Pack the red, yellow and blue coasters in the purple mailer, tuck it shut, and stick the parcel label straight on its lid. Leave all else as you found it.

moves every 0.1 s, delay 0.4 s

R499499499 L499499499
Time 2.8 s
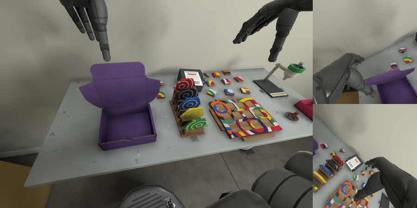C549 R571533337500600500464500593096t515488623i521606624m504606625r487607622l472604602e624541284 L468533327500600500536500407096t515512623i521394624m504394625r487393622l472396602e411505263

hold
B498500498
B497500496
R500498497 B495501495
L500498497 B494501494
B492501492
B491500490
B490501489
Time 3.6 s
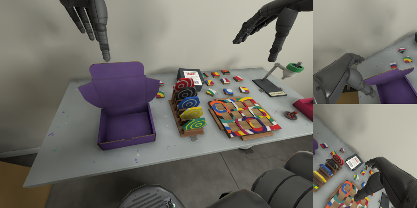C549 R571533337500600500464500593096t515488623i521606624m504606625r487607622l472604602e624541285 L468533327500600500536500407096t515512623i521394624m504394625r487393622l472396602e411505263

B489501489
B489501489
B489501489
B490501489
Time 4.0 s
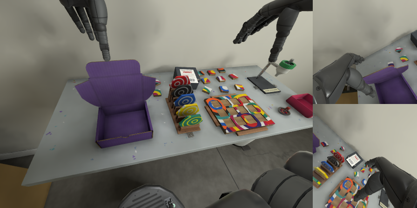C549 R571533337500600500464500593096t515488623i521606624m504606625r487607622l472604602e624541285 L468533327500600500536500407096t515512623i521394624m504394625r487393622l472396602e411504263

B490501489
B491501490
B491501491
B492500492
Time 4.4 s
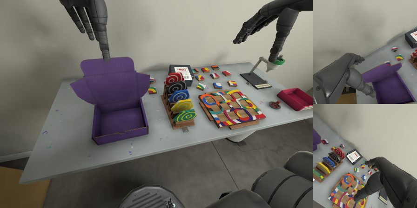C549 R571533337500600500464500593096t515488623i521606624m504606625r487607622l472604602e623541285 L468533327500600500536500407096t515512623i521394624m504394625r487393622l472396602e411504263

B494500494
B496500495
R499499500 B497501497
hold
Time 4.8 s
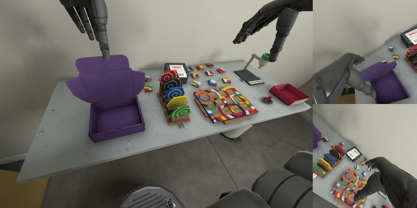C549 R571533337500600500464500593096t515488623i521606624m504606625r487607622l472604602e624541285 L468533327500600500536500407096t515512623i521394624m504394625r487393622l472396602e411505263

hold
hold
hold
hold
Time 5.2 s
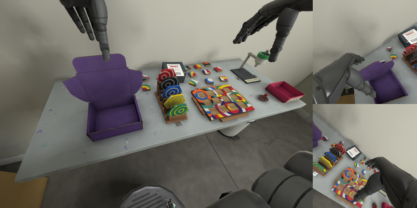C549 R571533337500600500464500593096t515488623i521606624m504606625r487607622l472604602e624541284 L468533327500600500536500407096t515512623i521394624m504394625r487393622l472396602e411504263

hold
hold
hold
hold
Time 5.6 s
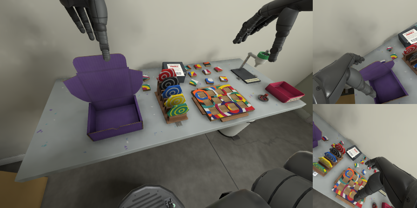C549 R571533337500600500464500593096t515488623i521606624m504606625r487607622l472604602e624541284 L468533327500600500536500407096t515512623i521394624m504394625r487393622l472396602e411505263

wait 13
R499496498 L500496498
R500489497e500495501 L500489497e502494500
R500480496501500500500e499487501 L500480496501500500500e503486498
R500474496e499481501 L500473496e504480496
R500472497e497479504 L500472497e506479497
R499473499e497479503 L499474499e506479497
R499477501e498480501 L499477500e505480497
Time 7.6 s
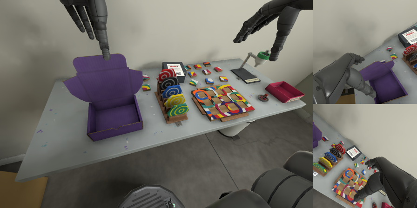C549 R571532337500600500464500593096t515488623i521606624m504606625r487607622l472604602e623541285 L468532328500600500536500407096t515512623i521394624m504394625r487393622l472396602e411505263

R499479500e499482500 L499481500e504482498
R499479500e499482501 L499480500e504481498
R499479499e498482502 L498479500e503480497
R498480499e498483502 L498480500e503481498
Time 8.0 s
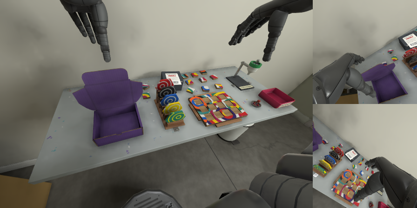C546 R568532343500600500464499593096t515488623i521606624m504606625r487607622l472604602e620542293 L465532333500600501536501407096t515512623i521394624m504394625r487393622l472396602e411506267

R498483500e498485501 L498484500e502482499
R498489501e499490501 L499490500e501487500
R499496501499500500500e499497502 L498497500499500500500
hold
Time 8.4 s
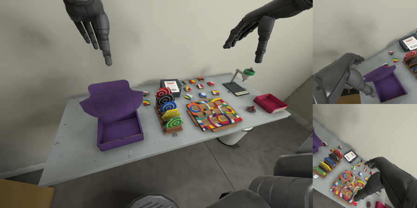C544 R567534347500600500464499593096t515488623i521606624m504606625r487607622l472604602e617545297 L464533337500600500536500407096t515512623i521394624m504394625r487393622l472396602e410509270

L499499500500500500500
L500497499
hold
R499498498t500502501i500498501m500498500r500498500l500499501
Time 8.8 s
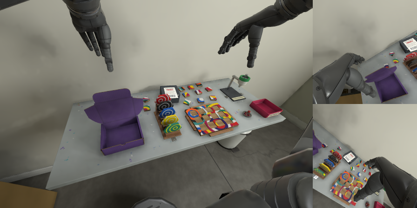C543 R566537350500600499464500593096t515488623i521606624m504606625r487607622l472604602e616549301 L462537340500600499536499407096t515512623i521394624m504394625r487393622l472396602e409512272

R496502498501500500500t500507501i500493501m500492500r500492500l500495503
R492508498502500500500t500511501i500489501m500488500r500488500l500492504
R486518497503501501500t500512500i500487500m500488500r500488500l501492504
R480527496504501501500t500512500i500489500m500488500r500488500l501492504
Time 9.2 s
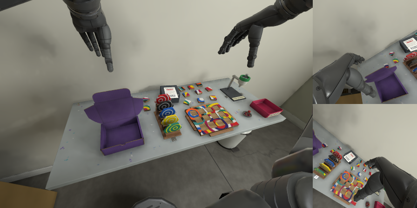C543 R566537350500600499464500593096t515488623i521606624m504606625r487607622l472604602e615548301 L462537340500600500536500407096t515512623i521394624m504394625r487393622l472396602e409511272

R474535496505501502500t500512500i500489500m500488500r500488500l500492503
R470541495506501502500t500514500i500488500m500488500r500488500l500491502
R469543495507502502500t500513500i500488500m500488500r500488500l500488501
R469544495507502502500t500511500i500488500m500488500r500488500l500487500
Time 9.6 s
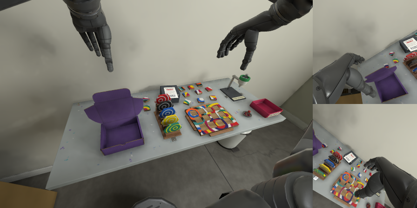C543 R562542350499600502465497594077t515501624i521592625m504593625r488593622l472596607e618550297 L462537340500600500536500407096t515512623i521394624m504394625r487393622l472396602e409511272

R469543496507501503500t500509500i500488500m500488500r500488500l500489500
R468543496507501503500t500509500i500488500m500488500r500488500l500489500
R468544496507501503500t500509500i500494500m500495500r500495500l500489500 L499499499
R469543496506501502500t500505500i500495500m500495500r500495500l500495500
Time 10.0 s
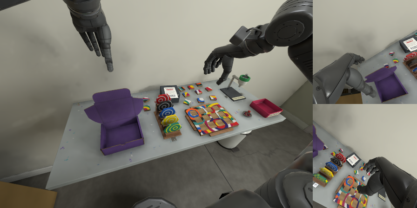C543 R552557349497599510466490594050t515515624i521579625m504580625r488580622l473585609e622552292 L462537340500600500536500407096t515512623i521394624m504394625r487393622l472396602e409511272

R469544496504501502500t500503500i500498500l500496500
R469543496503501502500m500499500
R469542497t500506498i500496499m500498499
R470542496503501501500t500501500i500499500m500499500e479526524
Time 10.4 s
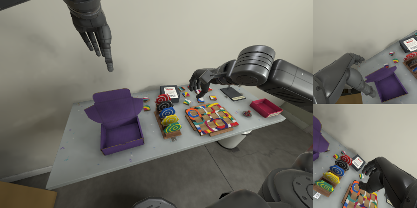C543 R539575348494598520469480593025t515526624i521565626m504566625r488566622l472570609e622554292 L463537340500600500536500407096t515512623i521394624m504394625r487393622l472396602e409511272

R477539497504501501500t500504499i500498499m500498499e483523516
R486535497506501501500t501507499i500497499m500497500e491520506
R495527498506501501500t500500501i500502500m500501500e496516499
R499518498505501501500m500501501e500510497
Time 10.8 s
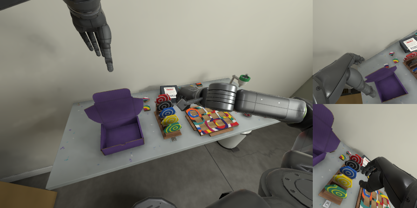C543 R525596347492597524470475592017t515531624i521562625m504564625r488564622l472566609e613565303 L463537340500600500536500407096t515512623i521394624m504394625r487393622l472396602e410511272

R500508499503501501500e500504498
Rt500498500
hold
hold
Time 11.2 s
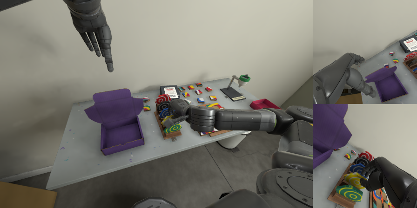C543 R520608346491595530472468591011t516535623i521560624m504562625r488564622l472566609e611571305 L463537340500600500536500407096t515512623i521394624m504394625r487393622l472396602e410511272

hold
hold
hold
R499498498
R499497498
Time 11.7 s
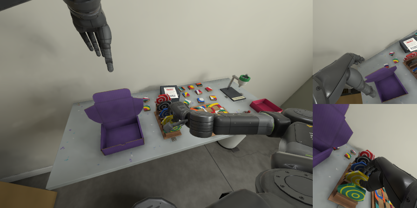C543 R520611346490594533473466590018t515531624i521563625m504563626r488564622l472566609e611572304 L463537340500600500536500407096t515512623i521394624m504394625r487393622l472396602e410511272

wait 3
Rt500505500i500496500m500494499r500495500l500495500
R499500499
Rt500505500i500496500m500494500r500494500l500494500
R499501499t500504500i500496500m500495500r500494500l500494500
Rt500504500i500496500m500495500r500494500l500494500
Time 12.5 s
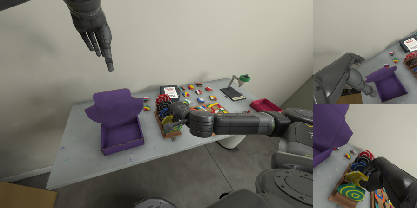C543 R520610346490594533473466590018t515530624i521563625m504563626r488564622l472566609e611572304 L463537340500600500536500407096t515512623i521394624m504394625r487393622l472396602e410511272

R500498499t500499500i500495500m500500499r500494500l500494500
R500493499499500499500i500495500r500499499
R499486499497500499500t500506498i500499499m500497499r500498499
R496475498495499499500t501513497i500496498m500495499r500497499
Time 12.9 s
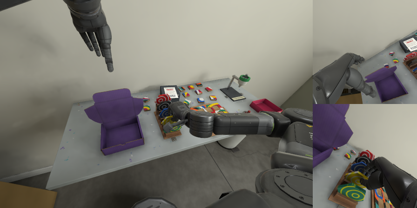C543 R520610346490594533473466590008t515535624i521559625m504557626r487557622l472559609e611572304 L463537340500600500536500407096t515512623i521394624m504394625r487393622l472396602e410511272

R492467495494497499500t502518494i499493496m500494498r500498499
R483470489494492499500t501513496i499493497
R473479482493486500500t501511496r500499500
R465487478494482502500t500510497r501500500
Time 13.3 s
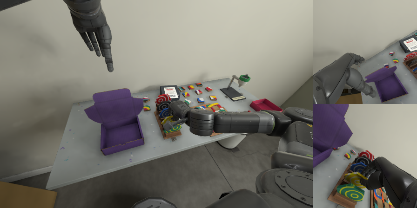C543 R520608346491595531473468591007t515535625i521556626m504557625r487553622l472553609e611571305 L463537340500600500536500407096t515512623i521394624m504394625r487393622l472396602e410511272

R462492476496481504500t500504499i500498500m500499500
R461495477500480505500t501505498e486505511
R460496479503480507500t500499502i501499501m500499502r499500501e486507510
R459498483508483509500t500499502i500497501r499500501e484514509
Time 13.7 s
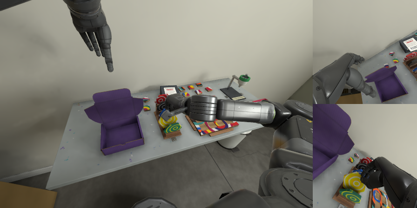C543 R514598342489597521463476590000t516543623i520554624m504553624r487551621l472553609e607569310 L463537340500600500536500407096t515512623i521394624m504394625r487393622l472396602e410511272

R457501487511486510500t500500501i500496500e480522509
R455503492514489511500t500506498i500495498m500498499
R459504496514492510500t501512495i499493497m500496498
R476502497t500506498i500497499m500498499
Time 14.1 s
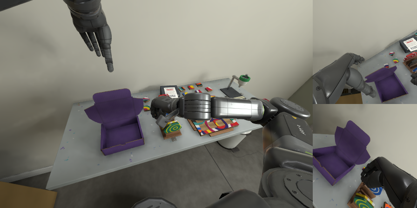C543 R498596333478596515441474577000t515543623i521554625m504552625r488551621l472553609e600571315 L463537340500600500536500407096t515512623i521394624m504394625r487393622l472396602e410511272

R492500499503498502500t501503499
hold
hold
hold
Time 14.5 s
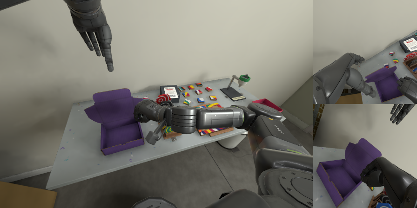C543 R479597330461588528435452559000t515544624i521553625m504550625r487551622l472553609e589583319 L463537340500600500536500407096t515512623i521394624m504394625r487393622l472396602e410511272

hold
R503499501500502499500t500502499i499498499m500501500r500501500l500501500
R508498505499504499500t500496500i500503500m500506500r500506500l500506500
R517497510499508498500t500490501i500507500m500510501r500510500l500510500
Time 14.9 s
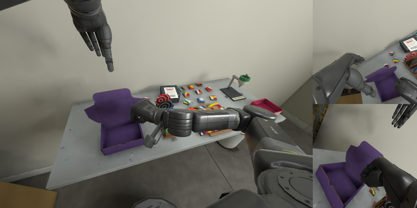C543 R478597330460587528434451558000t515543624i522553626m504550625r487551622l472553609e590583318 L463537340500600500536500407096t515512623i521394624m504394625r487393622l472396602e410511272

R526497516498511498500t500488500i500510500m500511500r500510500
R534496521497515497500t500491500m500508500r500508500l500507500
R538496524497517496500r500504500l501504500
R539495525497518496500
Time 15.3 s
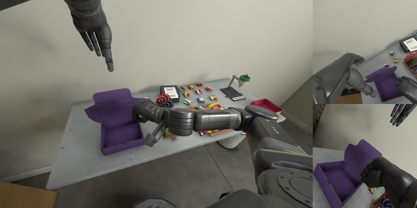C543 R481597332462588529436452560000t515541624i521554626m504553625r487554622l472556609e591582318 L463537340500600500536500407096t515512623i521394624m504394625r487393622l472396602e410511272

R540496527497518496500e519484490
R539496526497518496500l500501500e517483491
R539497525497517495500
R533501521497515496500
